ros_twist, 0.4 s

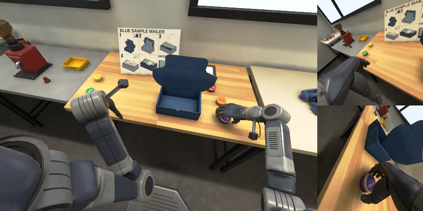R 558 -260 826, 32 -9 -94, 33 94 3, 69, tips 15 5 125, 21 89 126, 4 90 125, -12 90 122, -27 92 108. L 394 277 988, 26 -11 -96, -60 -80 -6, 96, tips 15 12 123, 21 -106 124, 4 -106 125, -13 -107 122, -28 -104 102. Base. Camera 107 15 1429, 60 13 -79, 21 -98 0

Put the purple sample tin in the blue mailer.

right_twist: {linear: {x: 0.004, y: -0.001, z: -0.011}, angular: {x: 0.00, y: 0.00, z: 0.00}}
right_gripper: {position: 0.067}
right_thumb: {thumb_x: 0.000, thumb_y: 0.004, thumb_z: 0.000}
right_index: {index_x: 0.000, index_y: -0.004, index_z: 0.000}
right_middle: {middle_x: 0.000, middle_y: -0.008, middle_z: 0.000}
right_ring: {ring_x: 0.000, ring_y: -0.006, ring_z: 0.000}
right_little: {little_x: 0.000, little_y: -0.009, little_z: 0.003}
left_twist: {linear: {x: 0.000, y: 0.000, z: 0.000}, angular: {x: 0.00, y: 0.00, z: 0.00}}
left_gripper: {position: 0.096}
left_thumb: {thumb_x: 0.000, thumb_y: 0.000, thumb_z: 0.000}
left_index: {index_x: 0.000, index_y: 0.000, index_z: 0.000}
left_middle: {middle_x: 0.000, middle_y: 0.000, middle_z: 0.000}
left_ring: {ring_x: 0.000, ring_y: 0.000, ring_z: 0.000}
left_little: {little_x: 0.000, little_y: 0.000, little_z: 0.000}
cmd_vel: {linear: {x: 0.000, y: 0.000}, angular: {z: 0.000}}
